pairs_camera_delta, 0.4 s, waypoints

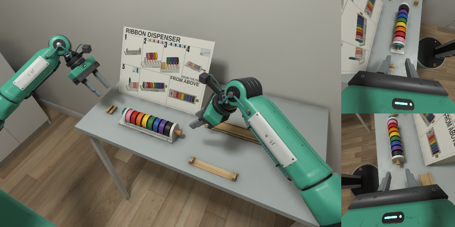R 85 20 728, -48 36 80, 45 -69 57, 42. L -268 -95 869, 60 71 37, -45 68 -58, 42. Base. Camera 695, -9 -68 -73

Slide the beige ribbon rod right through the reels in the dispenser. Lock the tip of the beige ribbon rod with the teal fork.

done
